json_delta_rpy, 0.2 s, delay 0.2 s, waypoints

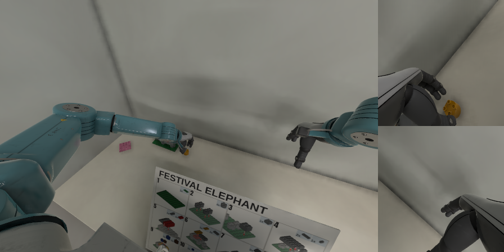R 526 -178 260, 0 0 -100, 100 0 0, 96, tips 15 -12 123, 21 106 124, 4 106 125. L 551 225 44, 0 0 -100, -98 21 0, 43, tips 15 -18 124, 24 -76 125, 6 -76 125. Base. Camera 148 34 586, 70 30 -65, 40 -92 0

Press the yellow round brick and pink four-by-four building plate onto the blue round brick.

{"right": {"position": {"x": -0.6, "y": -0.1, "z": 0.3}}, "left": {"position": {"x": 0.0, "y": 1.0, "z": -20.4}, "rotation": {"roll": 0.0, "pitch": 0.0, "yaw": -0.5}, "thumb": {"thumb_x": 0.3, "thumb_y": -0.9, "thumb_z": -0.3}, "index": {"index_x": 0.0, "index_y": -0.1, "index_z": 0.0}, "middle": {"middle_x": 0.0, "middle_y": -0.1, "middle_z": 0.0}}}
